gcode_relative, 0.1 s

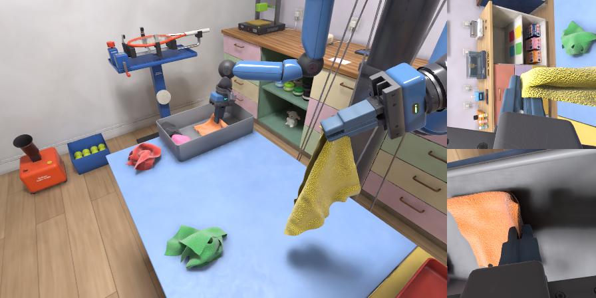R 360 -402 39, 26 0 -97, -97 0 -26, 3. L 527 222 385, 72 -50 -47, -43 19 -88, 5. Base. Camera 850 402 607, -42 -66 -62, -83 56 -3

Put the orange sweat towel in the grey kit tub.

T1 G91 G1 X-0.6 Y-0.2 Z-2.9 A0.2 B1.3 C0.0 S0.0
T2 G91 G1 X0.0 Y0.0 Z0.0 A0.0 B0.0 C0.0 S0.4
